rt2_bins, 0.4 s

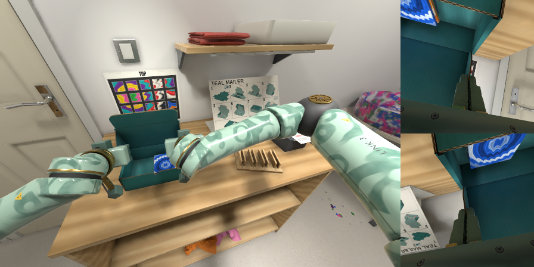R 598 -56 142, 88 0 -47, 0 100 0, 2. L 599 153 145, 89 0 -46, -1 100 -1, 2. Base. Head -15 36. Camera 215 -23 445, 78 -21 -59, -26 -97 0

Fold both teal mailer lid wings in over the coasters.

0 115 128 109 128 79 128 255 116 128 109 129 79 127 255 128 128 128 128 128
